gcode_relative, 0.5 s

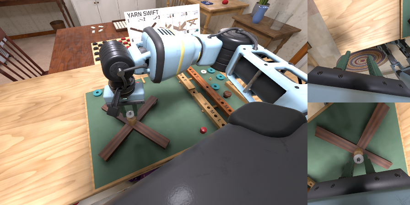R 452 -92 894, 1 0 -100, 39 92 0, 28. L 415 354 1025, 0 0 -100, -63 -77 0, 50. Base. Head -30 51. Camera 192 -38 1268, 54 -32 -78, -51 -86 0

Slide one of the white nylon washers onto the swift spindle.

T1 G91 G1 X0.7 Y-0.4 Z-12.4 A0.0 B0.0 C0.0 S21.8
